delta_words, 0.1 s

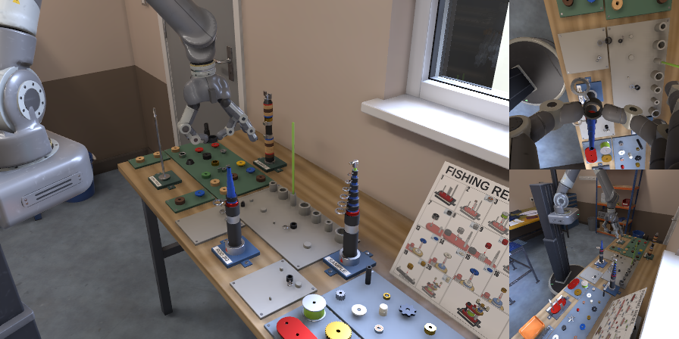R -128 483 1102, 4 100 2, 93 -5 36, 22, tips 0 -25 158, 30 101 174, 0 20 159, -30 98 175. Base. Camera 763, -2 46 89, 100 4 0

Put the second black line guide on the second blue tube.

R right 7 up 5 near 24 ccw 19 close 15t500503499i500500500m500495498r500500500 B500500500
